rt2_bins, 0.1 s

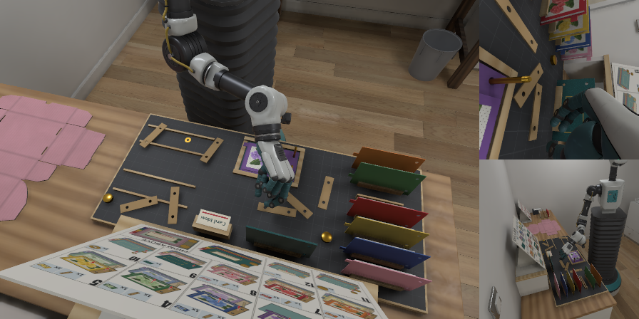R 470 -464 63, -4 -64 -77, 98 -16 7, 19, tips 15 30 124, 24 64 126, 6 64 125, -10 40 66, -21 39 59. Base. Camera 621 -739 725, -34 41 -85, 80 60 -3

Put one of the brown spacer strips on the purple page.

0 129 128 128 135 123 116 203 128 128 128 128 128 128 128 128 128 128 128 128 128 128 128 128 128 128
